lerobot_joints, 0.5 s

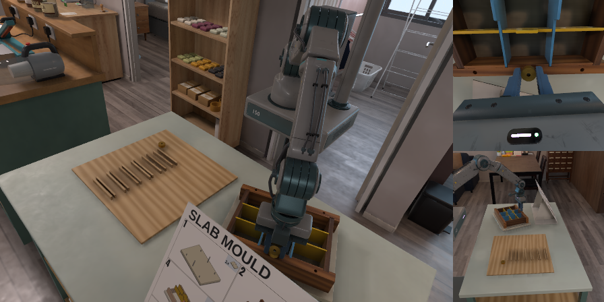R joints -33 58 -3 73 4 50 4, 600 326 890, -1 0 -100, -41 91 1, 26. Torso joints 591. Base. Camera 1005 471 1454, -63 -50 -59, -67 74 9
{"j1.pos": -32.7, "j2.pos": 57.7, "j3.pos": -3.1, "j4.pos": 72.9, "j5.pos": 3.9, "j6.pos": 49.7, "j7.pos": 4.0, "grip.pos": 23, "t1.pos": 590.8, "forward.pos": 0.0, "left.pos": 0.0, "turn_left.pos": 0.0}

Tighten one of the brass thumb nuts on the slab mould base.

{"j1.pos": -40.7, "j2.pos": 59.1, "j3.pos": -17.0, "j4.pos": 72.7, "j5.pos": 19.1, "j6.pos": 51.1, "j7.pos": 57.9, "grip.pos": 0, "t1.pos": 590.7, "forward.pos": 0.0, "left.pos": 0.0, "turn_left.pos": 0.0}
